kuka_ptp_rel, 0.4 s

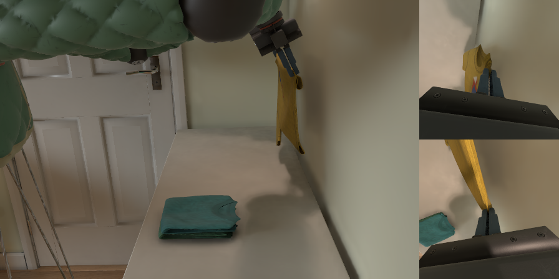R joints 95 24 -92 98 69 -87 -5, 855 24 1117, 41 -9 -91, 89 -17 42, 3. L joints 65 48 -49 94 63 -89 114, 922 360 1117, 42 -8 -91, 89 -18 42, 4. Torso joints 725. Base. Camera 493 -974 1314, 13 93 -34, 99 -15 -5

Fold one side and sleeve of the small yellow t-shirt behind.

R: PTP_REL {A1 -0.04, A2 0.16, A3 -0.01, A4 0.19, A5 -0.04, A6 0.02, A7 0.04}
R: GRIP(0.0)
L: GRIP(6.5)
